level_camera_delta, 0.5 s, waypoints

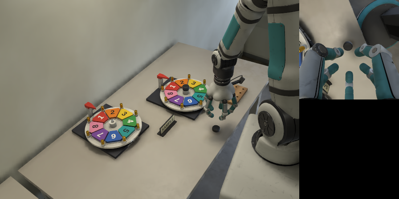R 218 799 873, -1 100 0, -45 0 -89, 48, tips 0 -32 146, 30 -10 146, 19 26 147, -19 26 147, -31 -10 146. Base. Camera 912, -5 63 77, 100 7 0

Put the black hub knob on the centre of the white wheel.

R499501503499500500501t500500499i500500500m500501500r500500500l499499499 B502498500
